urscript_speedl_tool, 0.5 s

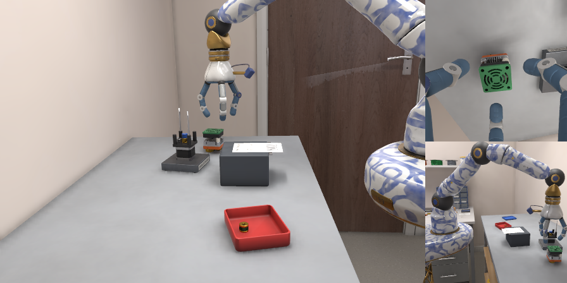R 16 203 1069, 0 100 -2, -82 -1 -58, 70, tips 0 -43 147, 38 22 147, -37 22 147. Base. Camera 322, -1 26 97, 100 4 0

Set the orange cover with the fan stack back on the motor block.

speedl(in_tool([-0.001, -0.005, 0.048, 0.02, 0.00, -0.20]), a=5)
rq_move(129)
set_thumb([0.000, 0.000, 0.000])
set_index([0.000, 0.000, 0.000])
set_middle([0.000, 0.000, 0.000])
set_base([0.000, 0.000, 0.000])
